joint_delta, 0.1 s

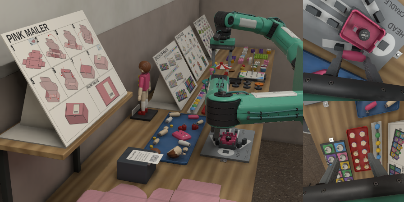R joints 130 75 -109 121 109 -102 -34, 436 -386 254, -1 0 -100, 98 -18 -1, 64. L joints 89 18 -95 111 87 -85 105, 461 -13 62, 0 0 -100, -20 98 0, 49. Torso joints 550. Base. Camera 538 1589 773, 11 -93 -34, -99 -12 1

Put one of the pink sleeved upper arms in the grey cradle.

L498499498499497501500490 B500500500
